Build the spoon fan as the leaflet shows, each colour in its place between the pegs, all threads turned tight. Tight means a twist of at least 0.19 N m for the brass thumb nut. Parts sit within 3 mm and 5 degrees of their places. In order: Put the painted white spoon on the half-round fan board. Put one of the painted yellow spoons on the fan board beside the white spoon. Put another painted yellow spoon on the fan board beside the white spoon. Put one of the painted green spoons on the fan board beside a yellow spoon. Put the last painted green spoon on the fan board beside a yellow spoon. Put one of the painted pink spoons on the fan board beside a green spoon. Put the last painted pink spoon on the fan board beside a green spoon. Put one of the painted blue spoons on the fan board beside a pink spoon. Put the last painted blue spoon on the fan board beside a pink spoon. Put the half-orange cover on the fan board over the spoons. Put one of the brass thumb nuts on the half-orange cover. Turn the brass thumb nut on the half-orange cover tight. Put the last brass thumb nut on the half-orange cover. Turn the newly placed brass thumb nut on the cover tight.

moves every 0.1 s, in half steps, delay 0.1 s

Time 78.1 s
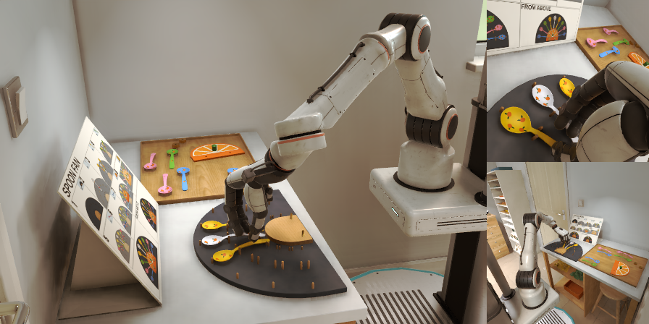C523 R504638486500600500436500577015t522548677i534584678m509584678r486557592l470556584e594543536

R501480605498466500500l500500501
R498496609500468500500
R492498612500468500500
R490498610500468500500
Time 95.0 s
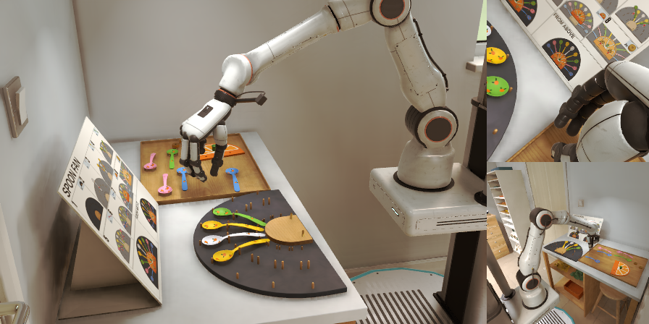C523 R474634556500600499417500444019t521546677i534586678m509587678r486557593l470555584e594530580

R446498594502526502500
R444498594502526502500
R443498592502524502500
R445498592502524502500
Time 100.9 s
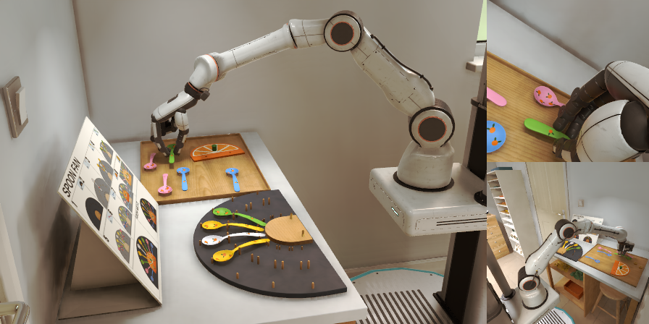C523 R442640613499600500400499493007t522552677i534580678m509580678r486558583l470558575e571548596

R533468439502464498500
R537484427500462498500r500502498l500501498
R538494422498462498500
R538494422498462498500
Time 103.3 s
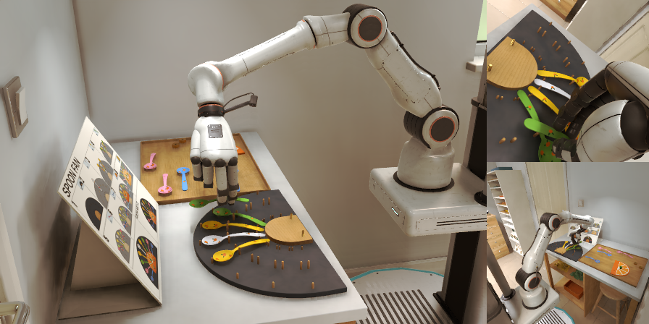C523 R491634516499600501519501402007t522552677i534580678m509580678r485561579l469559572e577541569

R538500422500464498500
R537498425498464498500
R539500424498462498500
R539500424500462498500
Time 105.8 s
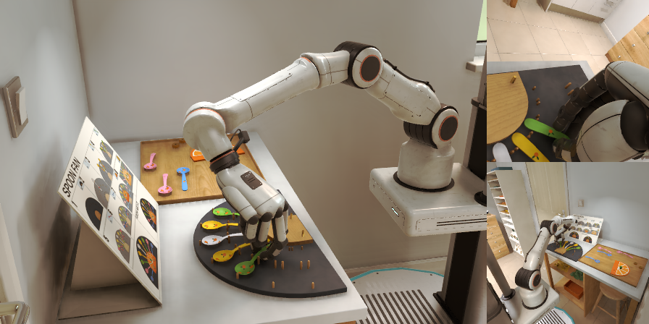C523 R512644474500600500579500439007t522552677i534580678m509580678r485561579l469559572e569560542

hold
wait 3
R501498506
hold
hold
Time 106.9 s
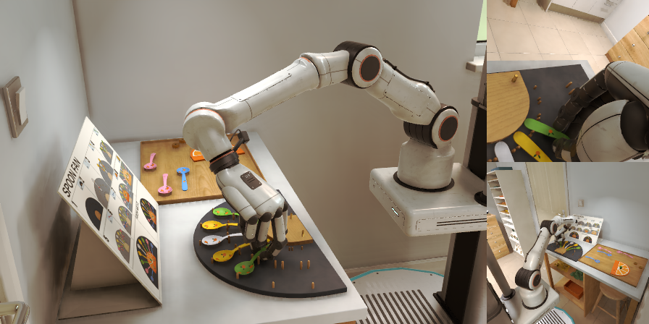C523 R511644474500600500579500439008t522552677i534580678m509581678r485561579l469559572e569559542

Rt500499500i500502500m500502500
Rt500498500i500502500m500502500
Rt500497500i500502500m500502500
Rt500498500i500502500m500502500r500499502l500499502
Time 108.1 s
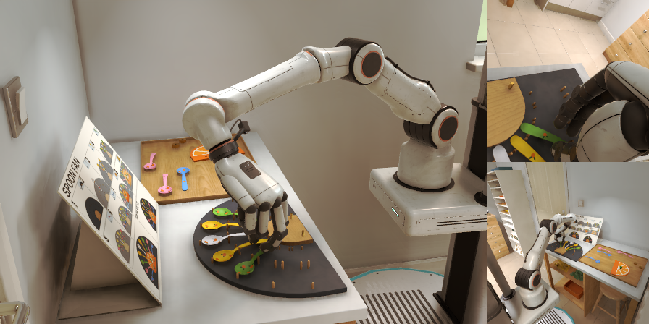C523 R510637476500600500577500436018t521547677i534586678m509586678r486558591l470556582e570558543

R467482555498536500500r500499502l500500502
R463496559498536500500
R462498563500536500500
R462498563500538502500
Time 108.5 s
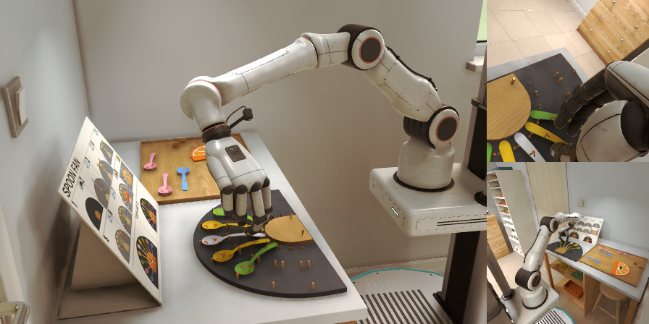C523 R503634487500600500557500417019t521546677i534587678m509587678r486557594l469556585e572551552

R462498561500538502500
R464496561500536502500
R464498561498536502500
R462498561498536502500
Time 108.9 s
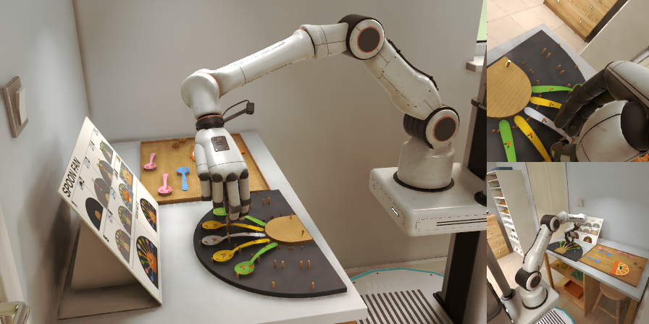C523 R493634502501600500527500404019t521546677i534587678m509587678r486557594l469556585e574545562

R462498561500536502500
R464496561500536502500
R462496561500536502500
R461498559500536502500
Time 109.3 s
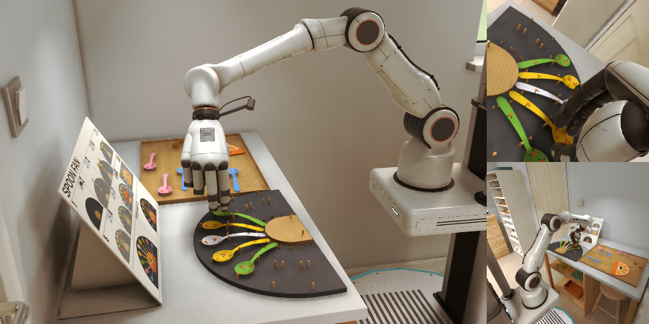C523 R485634513501600500503500400019t521546677i534587678m509587678r486557594l469556585e575543567

R462500561500536502500
R464496561500536502500
R464496561502536504500
R461498559502536504500
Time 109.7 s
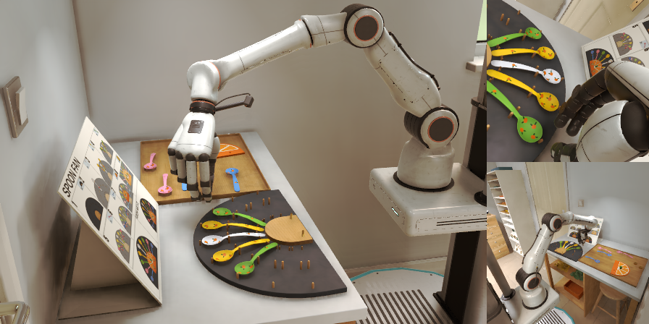C523 R476634526501600499475500403019t521546677i534587678m509587678r486557594l469556585e576541572

R461498559500536502500
R463498559500536502500
R463496559500536502500
R461496559502536504500
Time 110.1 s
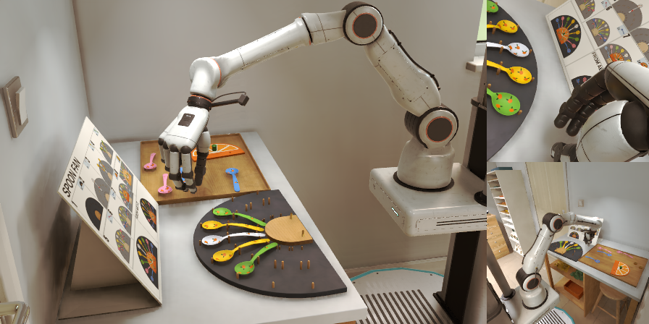C523 R467634539501600499449500414019t521546677i534587678m509587678r486557594l469556585e577540576

R461498559502536504500
R461498559502536502500
R462498561502536502500
R461498559501536504500
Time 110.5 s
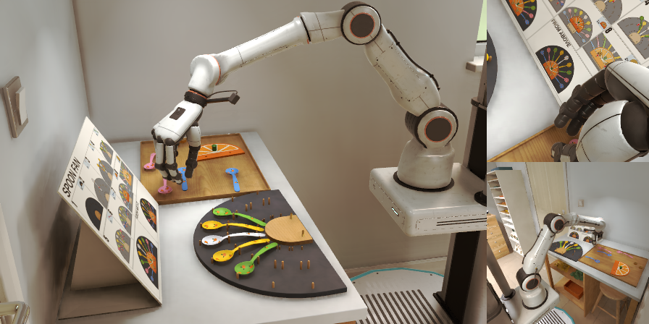C523 R458634553501600500427501432019t521546677i534587678m509587678r486557594l469556585e577540579

R463500557501536504500
R463504559502536502500
R463508557502536502500
R463514555502534502500
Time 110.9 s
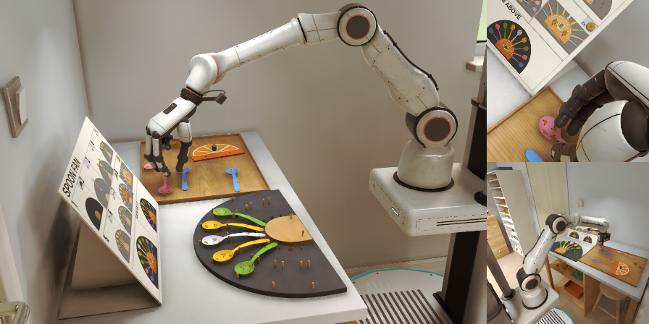C523 R449635565501600499411500455019t521546677i534587678m509587678r486557594l469556585e575542582

R468518548502530502500
R475520538502526502500
R483520524502520504500
R491514511502512504500
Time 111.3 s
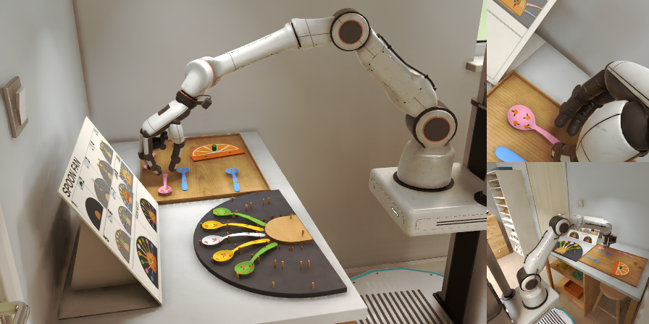C523 R442640576501600499403500477019t521546677i534587678m509587678r486557594l469556585e571545583

R498506502
R502500498
R502500498502498500500
R502498500
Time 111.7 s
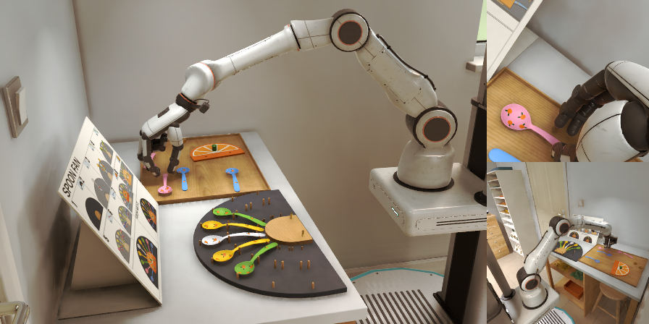C523 R442641576500600500402500479019t521546677i534587678m509587678r486557594l469556585e571545583

hold
hold
R504500498
R505504493500502500500
R505504491
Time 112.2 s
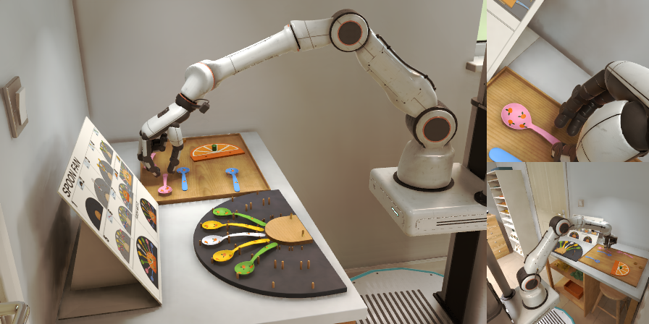C523 R442641576500600500402500478019t521546677i534587678m509587678r486557594l469556585e571545583

R505504493
R506506497
R504510499
R502510500
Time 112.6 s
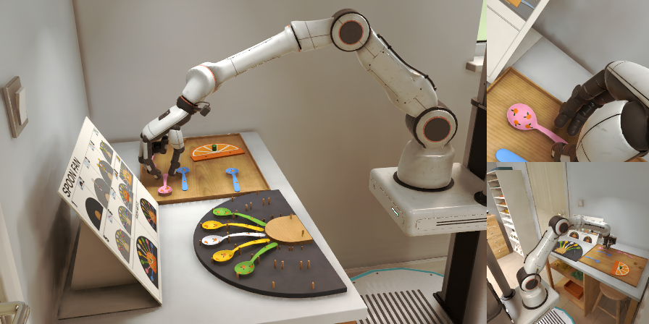C523 R443643574500600500402500479019t521546677i534587678m509587678r486557594l469556585e572545582

R502510500500502500500
R502510502
R502510502
R502510502
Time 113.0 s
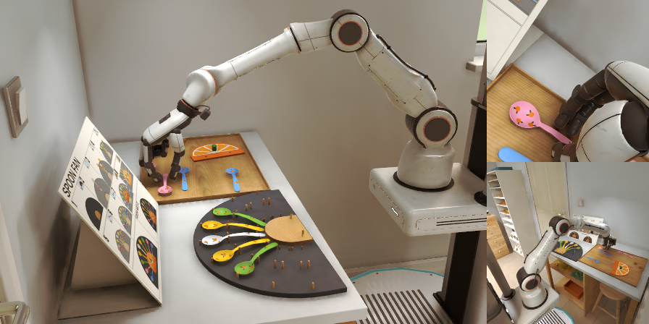C523 R443645574500600500402500480019t521546677i534587678m509587678r486557594l469556585e571546582

R500508500
R502498500
hold
hold
hold
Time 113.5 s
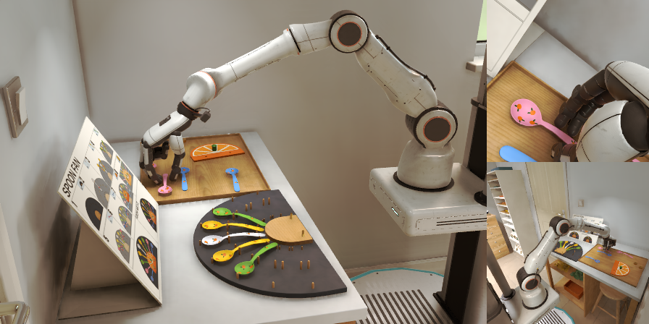C523 R443647574500600500402500480019t521546677i534587678m509587678r486557594l469556585e571546582

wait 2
R500498500
Rt500501500
R498496500
Rt500504500i500497500m500496500
Rt500505500i500495500m500494500
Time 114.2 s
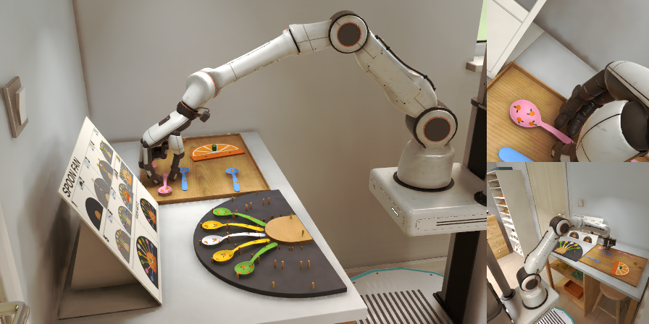C523 R442646574500600500402500480018t521547677i534587678m509587678r486557594l469556585e570546582

Rt500505500i500494500m500494500
Rt500505500i499494500m500494500
Rt500500499i499497500m500499500
Rt500505498i499498499m499498498l501500499
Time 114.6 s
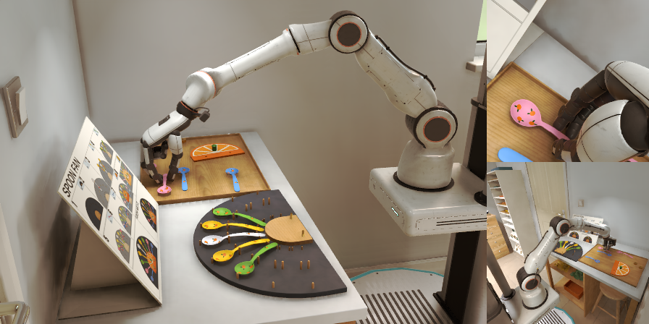C523 R442646574500600500402500480009t521550677i534581679m510580679r486557594l469556585e570546582

Rt501509497i499498498m499497497r500501496l501500497
Rt501512497i499497498m499495497r500500496l501501496
R502496500i499496498m500495498r500500496l501501496
R502490500t501509497r500500496l501501496
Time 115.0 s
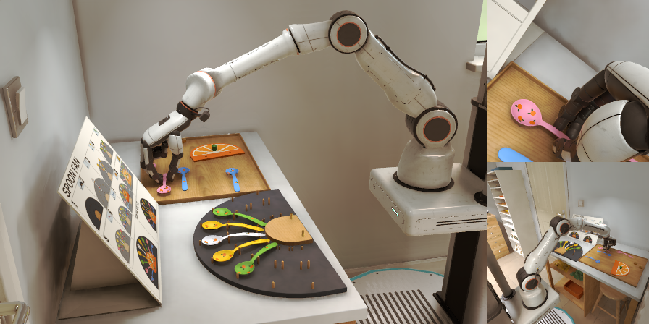C523 R442646574500600500402500480007t521552676i533581678m509580678r486557590l470557581e570546582

R502484500r500500496
R502476500r500501496l500500497
R504468498r499501496l500500497
R521456475500502502500
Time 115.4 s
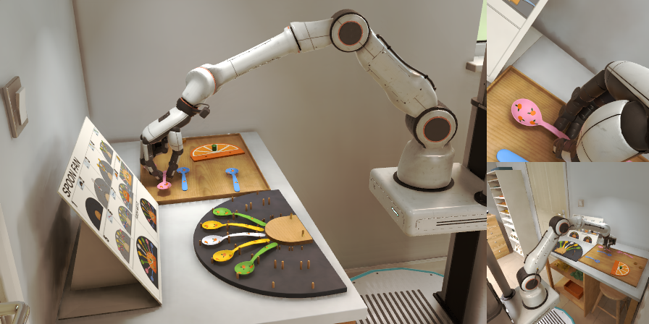C523 R442643574500600500402500480007t522552676i533581677m509580678r486558585l470557577e571545582

R539452447500506500500t500509498r499501496l500501497
R557462424500508500500
R564480415500508500500
R567494411500508500500i500496499r500502499l500501498
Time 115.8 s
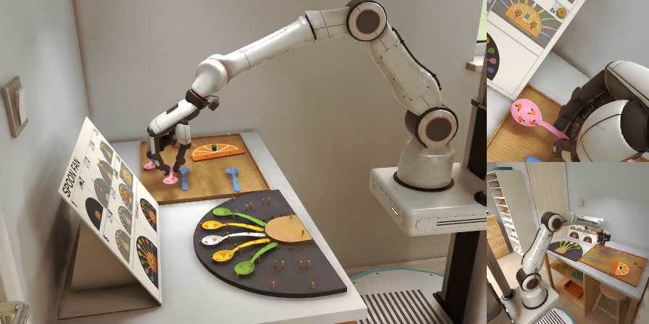C523 R451635562499600500401499485007t521552677i533581677m509580678r486559581l469558574e580538578

R565496411500508498500
R567498409500508498500
R567498409500508498500
R567498413500508498500
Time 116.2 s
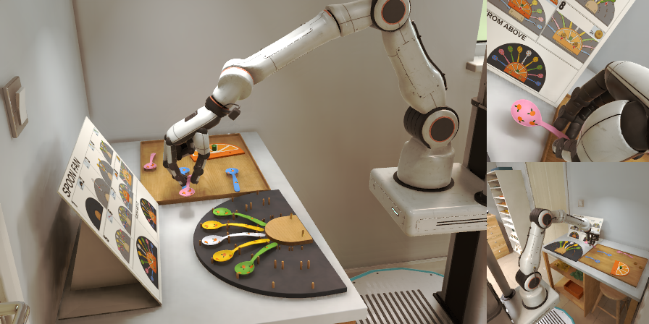C523 R466634543499600500400499491007t521552677i534581678m509580678r486560580l469559572e591531572

R567498411500508498500
R567498411500508498500
R565500413500508498500
R567500411500508498500
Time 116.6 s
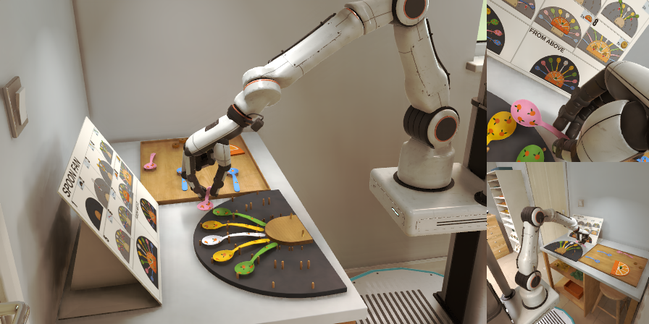C523 R480634524499600500400499498007t521552677i534581678m509580678r486560580l469559572e600528567

R567498413500508498500
R567498413499508496500
R565500413498508498500
R563500413498506498500
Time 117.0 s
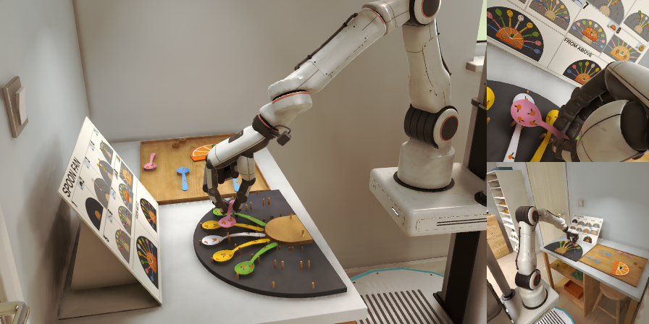C523 R495634504499600501400499505007t521552677i534581678m509580678r486560580l469559572e606527562

R567500411500508498500
R565500413500508498500
R567502413500508498500
R562506419498506496500
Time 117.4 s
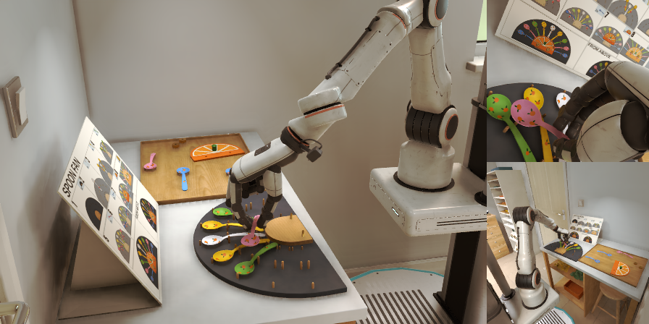C523 R510634485498600501401498511007t521552677i534581678m509580678r486560580l469559572e609527555

R554510431498506496500
R540516448500504498500
R526518466500502498500
R512512486
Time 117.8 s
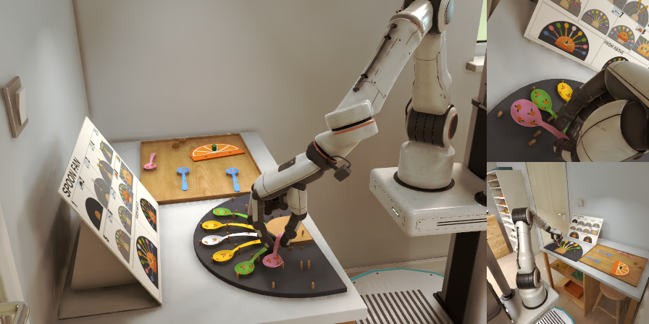C523 R520637471499600501401499515007t521552677i534581678m509580678r486560580l469559572e609530548

hold
hold
hold
R503502506500502500500
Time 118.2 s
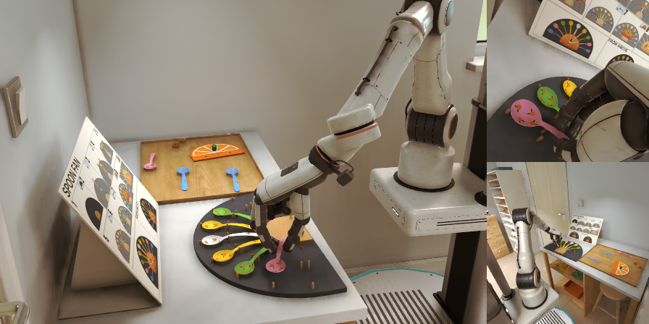C523 R521638470500600500401500516007t521552677i534581678m509580678r486560580l469559572e609530546

R503506508500504500500
R503512506
R502516504
R502516502
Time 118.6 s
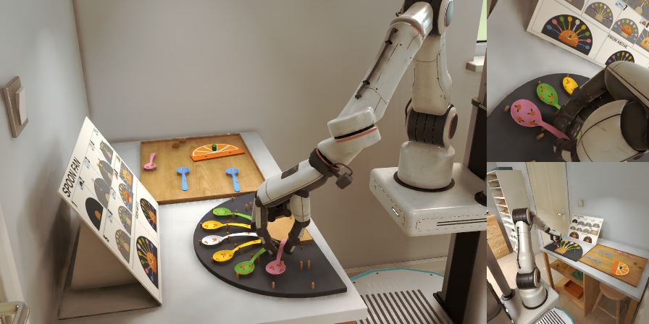C523 R521641471500600500402500517007t521552677i534581678m509580678r486560580l469559572e609531546

R502514500
R500510502
R500508502
hold
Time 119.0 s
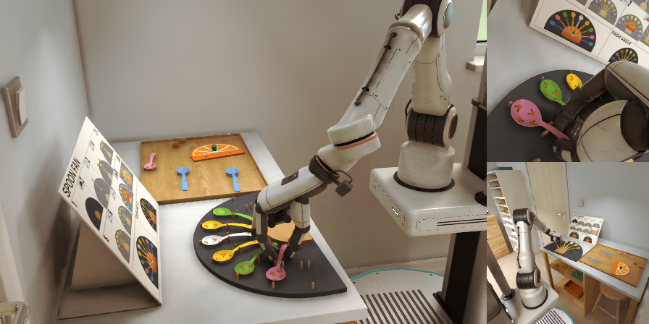C523 R521644471500600500402500517007t521552677i534581678m509580678r486560580l469559572e608531545

hold
hold
Rt500505499i500498500m500497499
Rt501500500i500499500m500499500
Rt500499500i500501500m500501500
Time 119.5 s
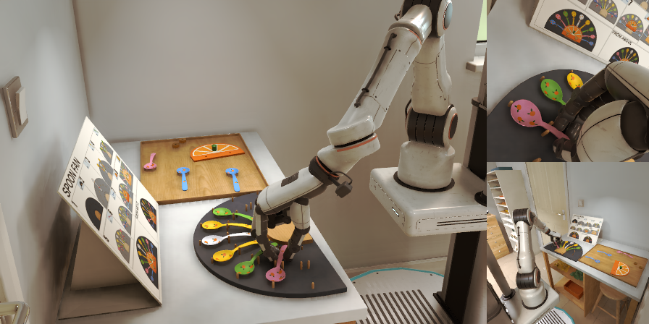C523 R521644471500600500402500517007t521552677i534581678m509581678r486560580l469559572e608532544

Rt500499500i500502500m500502500
Rt500498500i500503500m500503500
hold
Rm500502500r500499502l500499502
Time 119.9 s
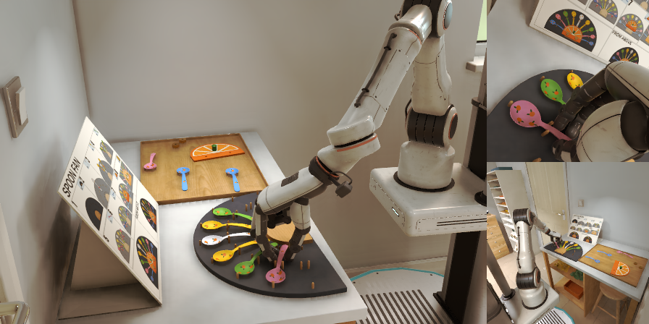C523 R521644471500600500402500517012t521550677i534583678m509583678r486560580l469559572e608532544

Rl501498505
R502494502r500498508l501497508
R502488504r500499506l501499505
R500480502r500499504l501500503
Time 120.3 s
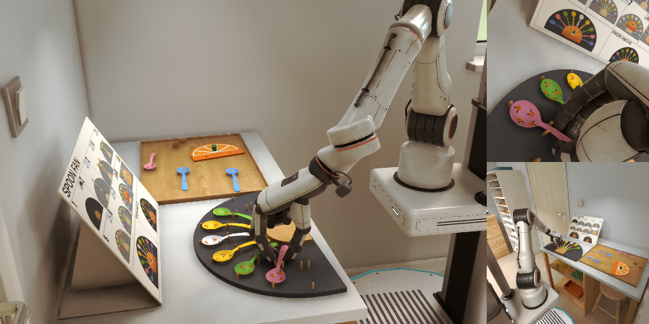C523 R521644471500600500402500517014t521549677i534584678m509585678r486559584l469557577e608532544

R500472502r500500503l501500502
R492464517t500498500i500503500m500502500l500500502
R475456544498496500500r500500503l500500502
R457464570498494500500r500500503l500500502
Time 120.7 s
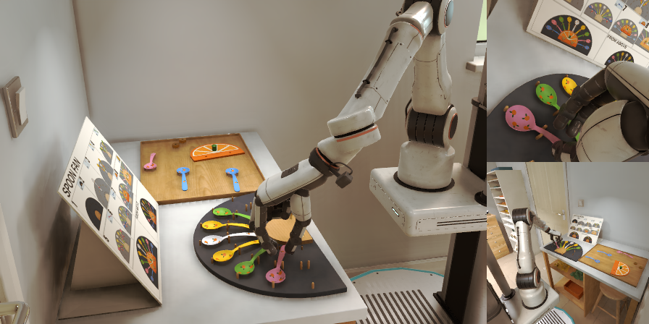C523 R521639472500600500402500517016t521548677i534585678m509585678r486558590l469556581e609530547

R447480588500494500500r500500503l501500502
R445496590500496500500r500499502
R442498594500496502500l501499501
R444498594500494502500l500499501
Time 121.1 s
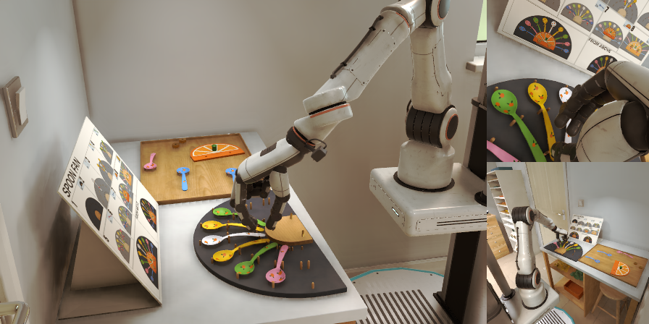C523 R510634489500600500401500513019t521547677i534587678m509587678r486558593l470556584e609527556

R444496594500494502500
R442498594500496502500
R442498594500496502500
R444498594502496502500
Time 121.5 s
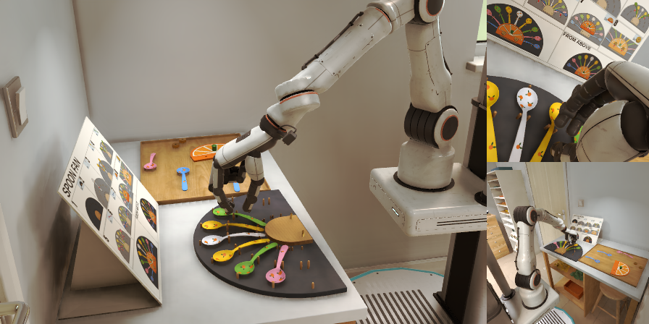C523 R496634509500600499400500508019t521547677i534587678m509587678r486557593l469555584e608526563

R444496594502496502500
R442498594500496502500
R444498594500494502500
R444498594500494502500
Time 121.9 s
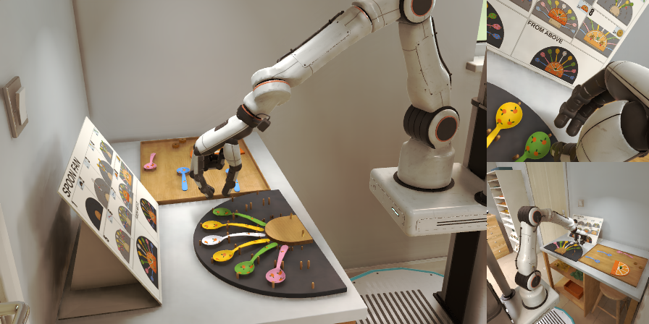C523 R483634529501600500400501504019t521547677i534587678m509587678r486557593l469555584e603526568

R444496594500496502500
R444498594500496502500
R444496594500496502500
R442498596502496502500
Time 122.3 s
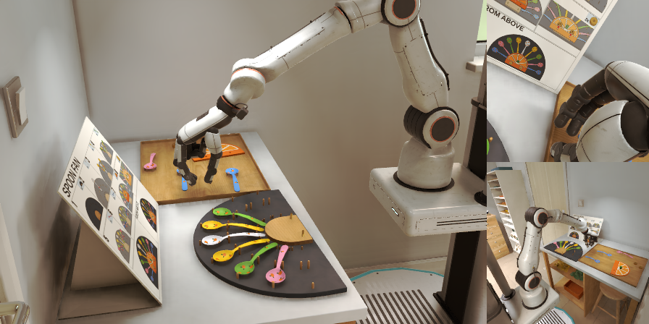C523 R470634548501600499400501500019t521547677i534587678m509587678r486557593l469555584e596529572

R446498594502496502500
R444498596500496502500
R444498594500494502500
R443498592500494502500
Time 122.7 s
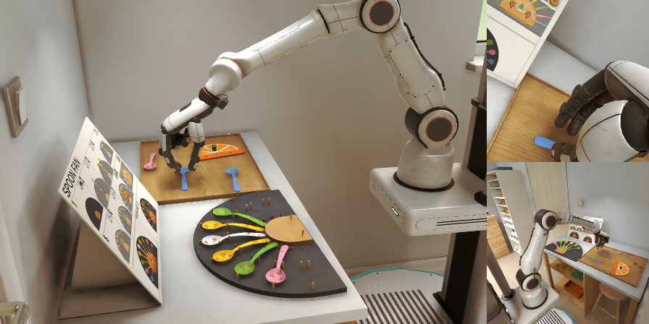C523 R457634569501600500400501496019t521547677i534587678m509587678r486557593l469555584e586534578

R444498594501496504500
R444498594501496504500
R444498594500496502500
R445502590500496502500
